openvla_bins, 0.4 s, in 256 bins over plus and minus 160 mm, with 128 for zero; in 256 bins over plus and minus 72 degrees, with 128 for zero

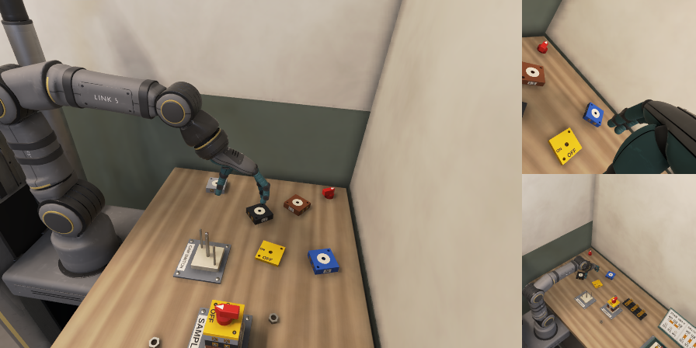R -42 41 610, -5 82 57, 99 11 -6, 81, tips 13 -8 104, 18 86 105, 3 87 105. Base. Camera 1402, 6 -82 -57

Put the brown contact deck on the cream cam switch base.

165 132 183 129 104 111 238 128 129 128 128 127 128 128 128 128 128 128 128
